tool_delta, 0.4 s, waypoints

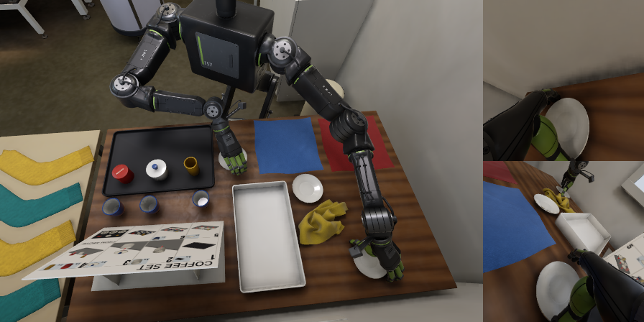R -23 781 407, 0 100 -1, 51 -1 -86, 96, tips 15 -27 114, 21 121 114, 4 122 115, -13 122 112, -28 117 92. L 430 791 29, 2 100 -1, -65 2 76, 96, tips 15 25 116, 21 -119 116, 4 -120 118, -13 -120 113, -27 -113 95. Base. Camera 802, 1 90 44, 100 -1 0

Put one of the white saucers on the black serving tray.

R500500509498501500499t500500500i500499500m500498501r500499501l500501500 L500500500500500500500t500500499i500499500m500500500r500500500l499498498 B500500500
